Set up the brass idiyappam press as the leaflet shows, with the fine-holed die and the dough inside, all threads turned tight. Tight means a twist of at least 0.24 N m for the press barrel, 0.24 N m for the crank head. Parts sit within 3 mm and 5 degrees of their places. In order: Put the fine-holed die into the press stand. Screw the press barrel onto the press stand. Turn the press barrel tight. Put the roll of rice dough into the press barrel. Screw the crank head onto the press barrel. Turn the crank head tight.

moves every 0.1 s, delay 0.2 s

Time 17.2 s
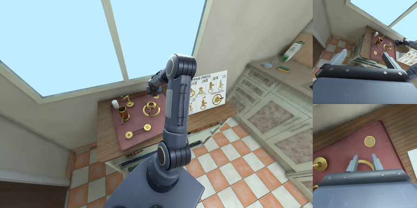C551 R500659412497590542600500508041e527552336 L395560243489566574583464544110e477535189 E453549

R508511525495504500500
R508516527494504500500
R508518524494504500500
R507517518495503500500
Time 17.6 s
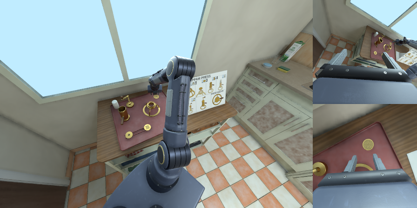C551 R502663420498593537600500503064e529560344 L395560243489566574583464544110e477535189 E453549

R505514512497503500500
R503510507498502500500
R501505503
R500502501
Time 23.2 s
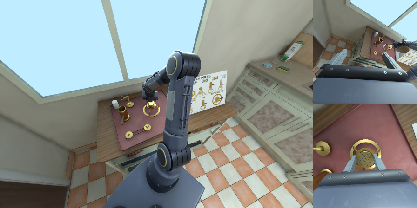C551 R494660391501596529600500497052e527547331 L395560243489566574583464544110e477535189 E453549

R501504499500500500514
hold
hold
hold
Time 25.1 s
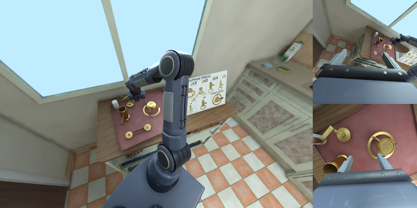C551 R469648381501597523599497511076e520546329 L395560243489566574583464544110e477535189 E453549

R459493481490494500500
R466495484491495500500
R476498488494496500500
R482500490495497500500
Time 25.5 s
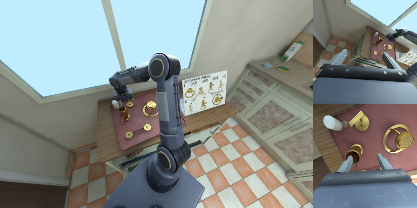C551 R450644372500600509598498522076e511550333 L395560243489566574583464544110e477535189 E453549

R490501493496498501500
R495501497
hold
R500500499500500500500
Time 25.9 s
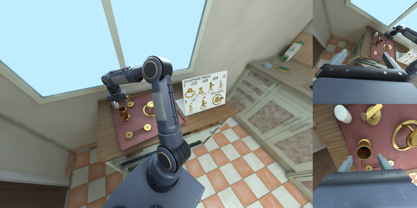C551 R442644368500600501596500526076e506553336 L395560243489566574583464544110e477535189 E453549

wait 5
R501499500
hold
hold
hold
R500511499
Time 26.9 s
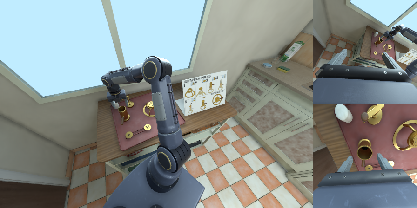C551 R441644368500600500596500526076e506554336 L395560243489566574583464544110e477535189 E453549

R500523499
R501529500
R501527500
R501521499
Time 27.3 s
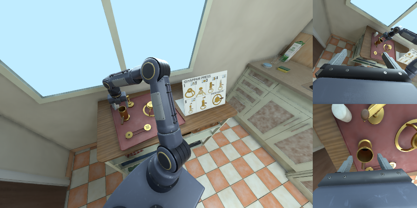C551 R441651368500600500596500526076e504555338 L395560243489566574583464544110e477535189 E453549

R501514499500500500500
R501509499
R501505499
R500502499
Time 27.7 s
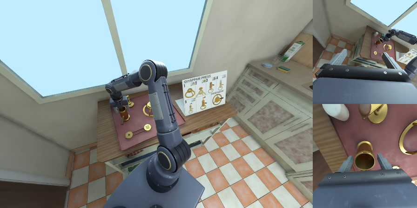C551 R441660368500600500596500527076e502559340 L395560243489566574583464544110e477535189 E453549

hold
hold
hold
R501499499500500500467
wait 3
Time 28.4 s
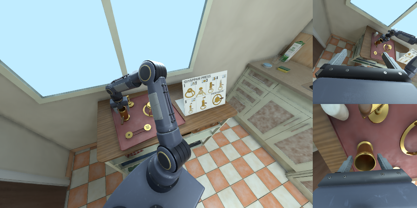C551 R441661368500600500596500527076e501560341 L395560243489566574583464544110e477535189 E453549

hold
hold
R503493500500499500500
R506481502
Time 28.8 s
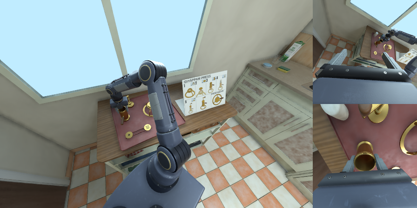C551 R441660368500600500596500527057e501560341 L395560243489566574583464544110e477535189 E453549

R515470506500498500500
R529464510500496500500
R541466514500495501500
R547470518500495501500
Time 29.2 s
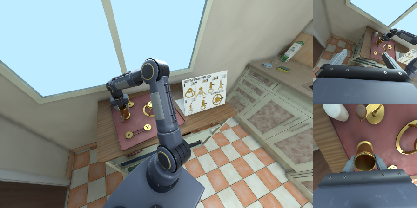C551 R446652370500600500596500529057e509555338 L395560243489566574583464544110e478536189 E453549

R547476518500495500500
R548478519500495499500
R550480519500495499500
R551482519500495500500
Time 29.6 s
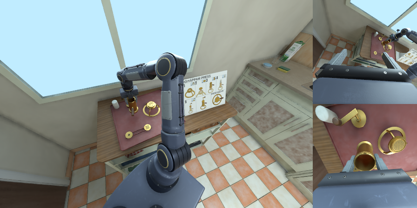C551 R465641377500600500593500536057e523549333 L395560243489566574583464544110e477535189 E453549

R548486517500496500500
R542490515501496500500
R533497512501497500500
R524503508500498500500
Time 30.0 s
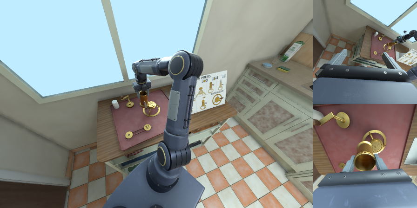C551 R484635385500600500591500542057e530546329 L395560243489566574583464544110e477535189 E453549

R512505504e508505505
R505505501
R502503499500500499500
hold
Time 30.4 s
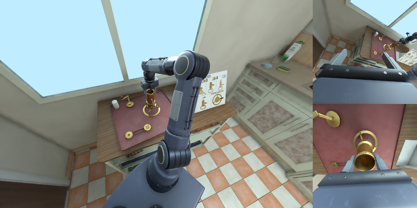C551 R494636389500600500589500545057e535547329 L395560243489566574583464544110e477535189 E453549

hold
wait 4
R499497498
hold
hold
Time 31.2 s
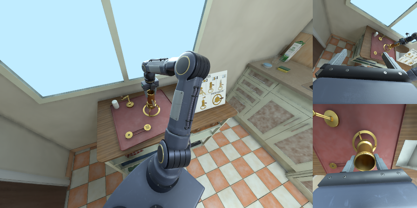C551 R494638389500600500589500545057e535547330 L395560243489566574583464544110e477535189 E453549

hold
R501502498
R501506498500500501500
R501508498
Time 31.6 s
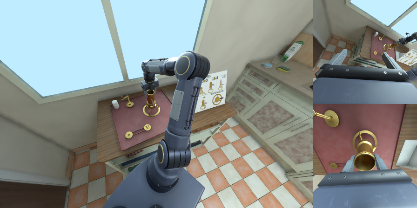C551 R494638389500600500589500545057e535547330 L395560243489566574583464544110e477535189 E453549

R501508499
R501506498
R500503498
R500501499
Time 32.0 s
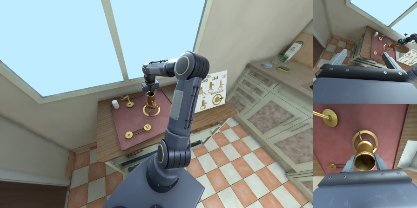C551 R495642389500600500589500545057e535548331 L395560243489566574583464544110e477535189 E453549

R500501499
hold
hold
R500500499500512500500
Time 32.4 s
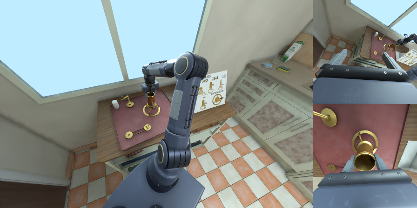C551 R494643389500600500589500545057e535549332 L395560243489566574583464544110e477535189 E453549

R500500499500526500500
R500500499500540500500
R500500499500548500500
R500500499500551500500
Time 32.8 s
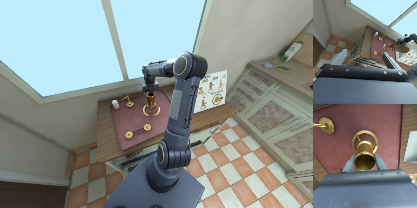C551 R494643389500600500599500512057e533548331 L395560243489566574583464544110e477535189 E453549

R500500499500552500500
R500500499500553500500
R500500499500553500500
R500500499500552500500
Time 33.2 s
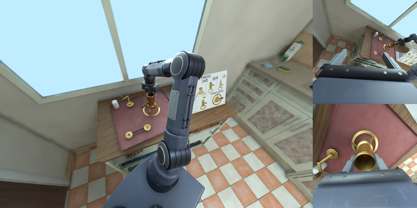C551 R494643389500600500585500447057e531547330 L395560243489566574583464544110e477535189 E453549

R500500499500551500500
R500500499500552500500
R500500499500552500500
R500500499500552500500
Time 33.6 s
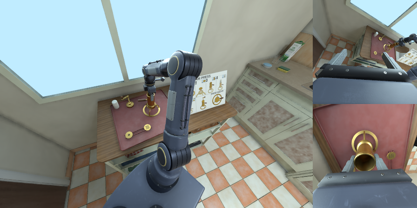C551 R494643389500600500523500403057e528546329 L395560243489566574583464544110e477535189 E453549

R500500499500553500500
R500500500500553500500
R500500500500552500500
R500500500500553500500
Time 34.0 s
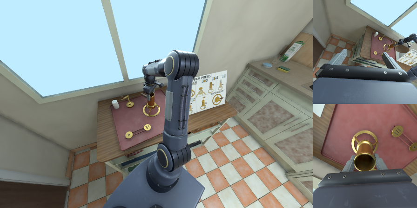C551 R494643389500600500440500420057e524545328 L395560243489566574583464544110e477535189 E453549

R500500500500551500500
R500500500500552500500
R500500500500552500500
R500500500500553500500
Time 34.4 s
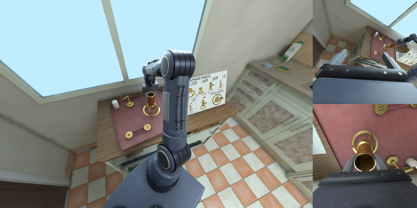C551 R494643389500600500401500485057e521544327 L395560243489566574583464544110e477535189 E453549

R500500500500553500500
R500500500500552500500
R500500500500551500500
R500500499500553500500
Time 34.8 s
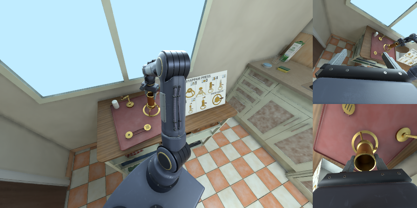C551 R494643389500600500420500559057e517544326 L395560243489566574583464544110e477535189 E453549

R500500499500552500500
R500500499500551500500
R500500499500552500500
R500500499500553500500
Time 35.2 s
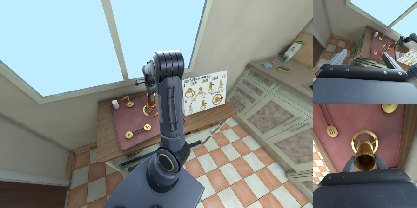C551 R494643389500600500484500599057e512543324 L395560243489566574583464544110e477535189 E453549

R500500499500552501500
R500500499500552501500
R500500499500551500500
R500500499500542500500
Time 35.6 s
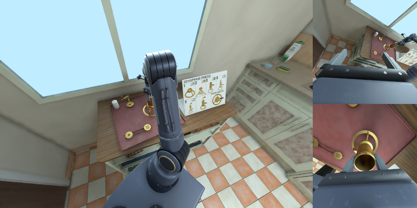C551 R494643389500600500559500581057e506544323 L395560243489566574583464544110e477535189 E453549

R500502499500530501513
R500501499500516501500
hold
hold
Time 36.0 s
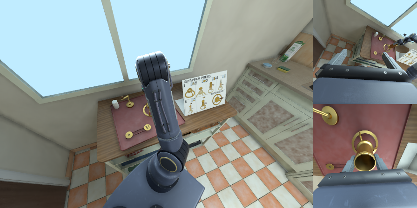C551 R494644389500600500589500545057e501544322 L395560243489566574583464544110e477535189 E453549

R501500499500499500500
hold
R501499499500497500500
R501499499500487500500
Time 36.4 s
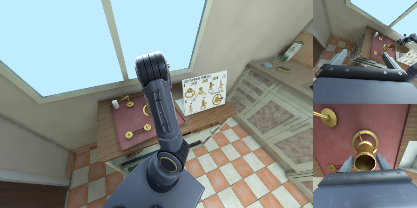C551 R494644389500600500589500545070e501544322 L395560243489566574583464544110e477535189 E453549

R501499500500475500500
R501499500501461500500
R500499499501452500500
R501499498500449500500
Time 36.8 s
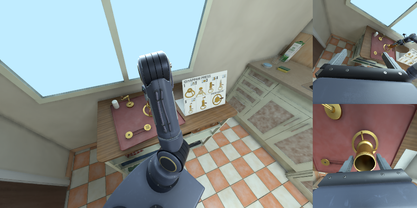C551 R494644389500600500574500567070e503544323 L395560243489566574583464544110e477535189 E453549

R501500499500447500500
R501499499500447500500
R500499499500447500500
R500499499500447500500
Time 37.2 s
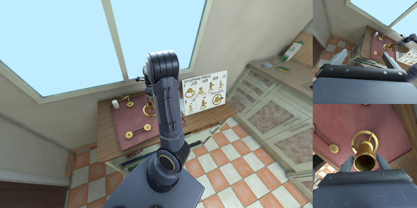C551 R494644389500600500498500600070e511544324 L395560243489566574583464544110e477535189 E453549

R501499499500448500500
R501499499500448500500
R500499499500447500500
R500499499500448500500
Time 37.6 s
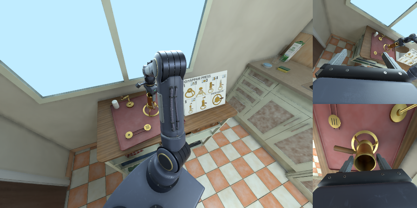C551 R494644389500600500434500576070e515544325 L395560243489566574583464544110e477535189 E453549

R500499499500448500500
R501499499500448500500
R501500499501448500500
R500500499501448500500
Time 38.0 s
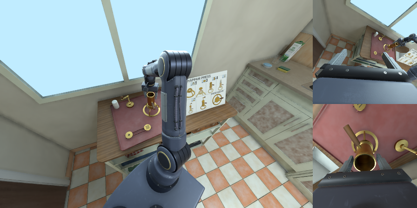C551 R494644389500600500400500508070e519544327 L395560243489566574583464544110e477535189 E453549

R500499499500447500500
R500499499500448500500
R501499499500448500500
R501499499500447500500
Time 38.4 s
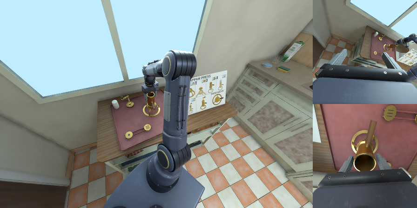C551 R494644389500600500424500436070e523545328 L395560243489566574583464544110e477535189 E453549

R501499499500446500500
R500499499500448500500
R500499499501447500500
R500499499501448500500
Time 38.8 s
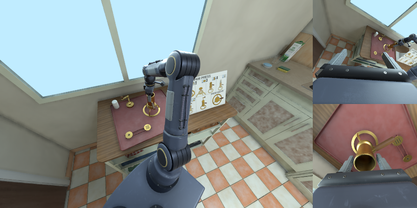C551 R494644389500600500502500400070e527546329 L395560243489566574583464544110e477535189 E453549

R500499499500446500500
R500500499500447500500
R501500499500447500500
R501499499501448500500
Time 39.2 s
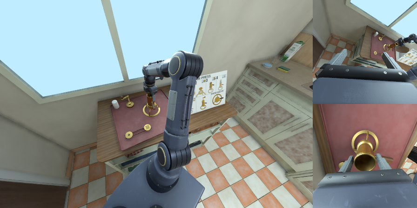C551 R494644389500600500564500424070e529547330 L395560243489566574583464544110e477535189 E453549

R500499499501448500500
R500499499500447500500
R500499499500449500500
R501499499501458500500
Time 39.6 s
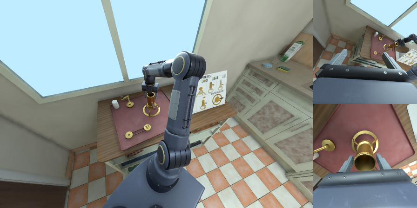C551 R494644389500600500600500500070e533548331 L395560243489566574583464544110e477535189 E453549

R501499499500470500500
R500499499500484500500
hold
hold
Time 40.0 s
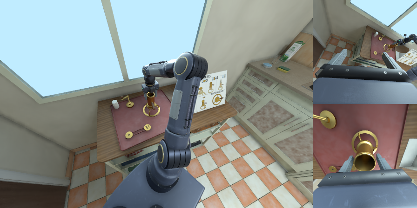C551 R494644389500600500589500545070e535549332 L395560243489566574583464544110e477535189 E453549

R500499499500500500473
hold
hold
hold
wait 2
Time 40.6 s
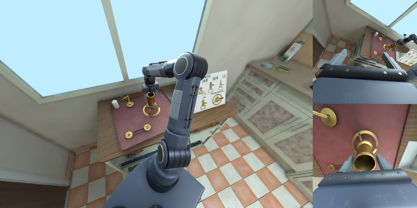C551 R494644389500600500589500546057e535549332 L395560243489566574583464544110e477535189 E453549

hold
hold
R501500499500507500500
R501503499500519500500
R500505499500532500500
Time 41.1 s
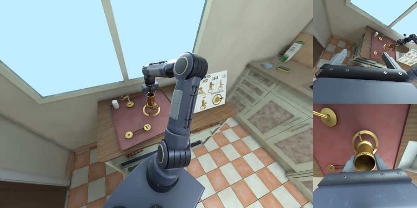C551 R494644389500600500590500543057e535549332 L395560243489566574583464544110e477535189 E453549

R500505499500541500500
R500505499500546500500
R500506499500547500500
R500505499500547500500
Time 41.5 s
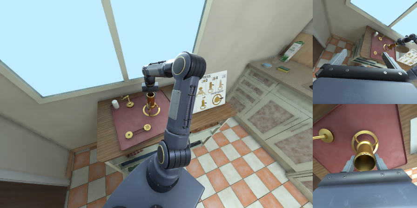C551 R494644389500600500600500497057e533549332 L395560243489566574583464544110e477535189 E453549

R500505499500548500500
R500505499500548501500
R500505499500548501500
R500505499500548501500
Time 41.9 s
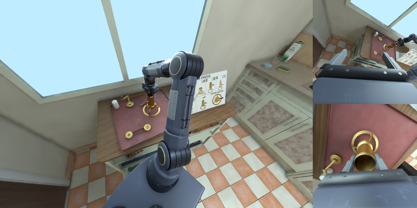C551 R494644389500600500568500427057e530547331 L395560243489566574583464544110e477535189 E453549

R500505499500547501500
R500506499500548501500
R500506499500548501500
R500505499500548501500
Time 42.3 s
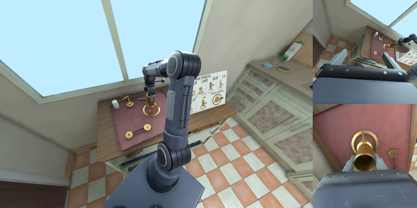C551 R494644389500600500514500401057e527546330 L395560243489566574583464544110e477535189 E453549

R500505499500547501500
R500506500500548501500
R500506500500548501500
R500506500500548501500
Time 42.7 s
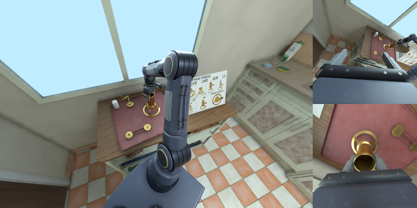C551 R494644389500600500446500416057e525545329 L395560243489566574583464544110e477535189 E453549

R500505500500548501500
R500505500500547501500
R500506500500547501500
R500505500500547501500
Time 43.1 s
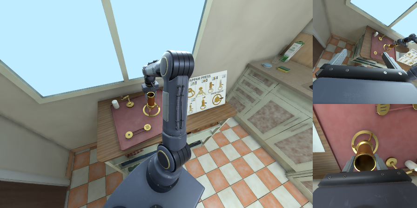C551 R494644389500600500404500471057e521545328 L395560243489566574583464544110e477535189 E453549

R500505500500548501500
R500506500500548501500
R500505500500548501500
R500505500500547501500
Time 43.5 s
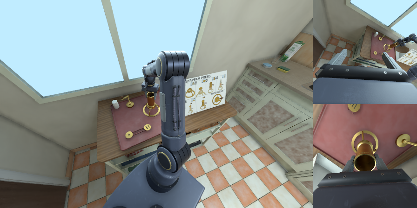C551 R494644389500600500412500547057e516544327 L395560243489566574583464544110e477535189 E453549

R500505500500547501500
R501505500500549501500
R501505500500548501500
R501505500500547501500
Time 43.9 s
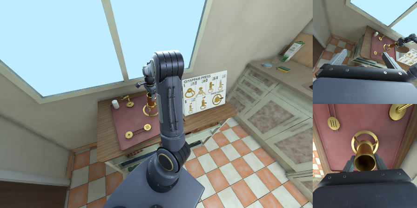C551 R494644389500600500455500589057e513544326 L395560243489566574583464544110e477535189 E453549

R501505499500547501500
R501505499500546501500
R501505499500545500500
R501505499500539500500
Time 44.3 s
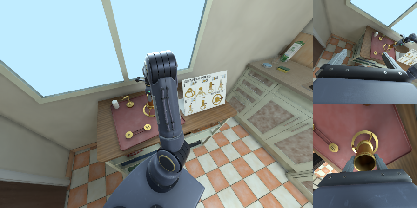C551 R494645389500600500523500597057e508544324 L395560243489566574583464544110e477535189 E453549

R501505499500533500500
R501505499500528500500
R501505499500524500500
R501505499500522500500
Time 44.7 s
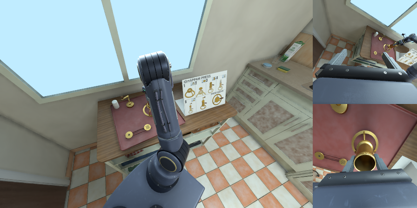C551 R494645389500600500570500572057e503544323 L395560243489566574583464544110e477535189 E453549

R501505499500519500500
R501505499500517500500
R500505499500514500500
R500505499500509500500
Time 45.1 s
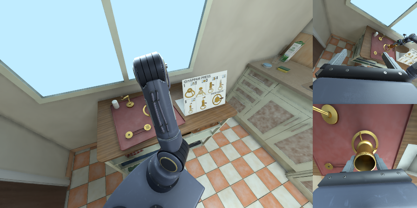C551 R494645389500600500588500547057e499545323 L395560243489566574583464544110e477535189 E453549

R501505499500505500500
hold
hold
R501500500500500500500
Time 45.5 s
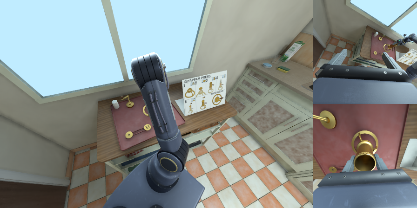C551 R494645389500600500591500541057e498545322 L395560243489566574583464544110e477535189 E453549

hold
hold
hold
R501499499
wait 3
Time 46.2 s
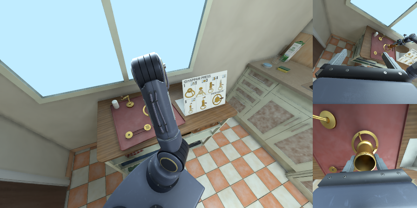C551 R494645389500600500591500541057e499545322 L395560243489566574583464544110e477535189 E453549

R501499499500500500519
hold
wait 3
R500500499
hold
